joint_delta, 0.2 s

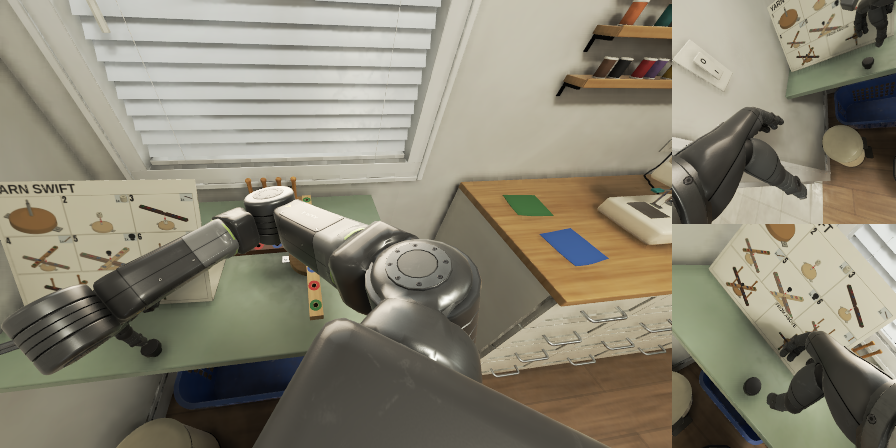R joints 73 24 -79 112 -144 114 -70, 462 -87 920, 5 0 -100, 81 -58 4, 62, tips 15 8 124, 23 85 125, 6 85 125, -10 41 66, -21 39 59. L joints 45 73 -21 125 80 -80 18, 401 298 1040, -1 0 -100, -91 42 0, 96, tips 15 12 123, 21 -106 124, 4 -106 125, -13 -107 122, -28 -104 102. Torso joints 292. Base. Head -62 43. Camera 50 -72 1387, 31 -65 -69, -89 -46 4

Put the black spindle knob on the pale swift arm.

R535467435446550457537499t500500500i501501500m500500500r500500499l500500500 L504498500501500497502500 B500500500
